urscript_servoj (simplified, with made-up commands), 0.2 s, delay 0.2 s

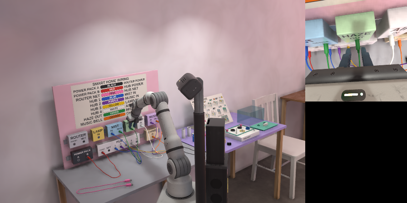R joints 50 27 86 7 37 -12, 513 -510 973, 38 -34 -86, -66 -75 0, 26. Torso joints 361. Base. Camera -231 1455 1691, 27 -93 -25, -96 -26 -6
servoj([0.8666, 0.4639, 1.5017, 0.1179, 0.6464, -0.2162])
rq_move(194)
set_torso([0.361])
set_base([0.000, 0.000, 0.0000])

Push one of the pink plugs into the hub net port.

servoj([0.7169, 0.2536, 1.7659, -0.2998, 0.6301, 0.5451])
rq_move(187)
set_base([0.000, 0.000, 0.0001])
